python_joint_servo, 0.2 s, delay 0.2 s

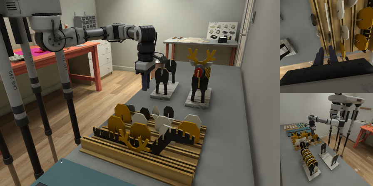R joints -68 90 86 116 88 94 -48, 671 74 175, -1 0 -100, -1 -100 0, 18. Torso joints 674. Base. Camera 955 -640 493, -37 83 -41, 92 40 -2
arm.servo_j([-1.183, 1.565, 1.502, 2.031, 1.539, 1.639, -0.839])
arm.gripper.move(0.018)
torso.move(0.674)
base.move(0.000, 0.000, 0.000)

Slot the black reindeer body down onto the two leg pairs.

arm.servo_j([-0.964, 1.564, 1.533, 2.039, 1.553, 1.611, -1.054])
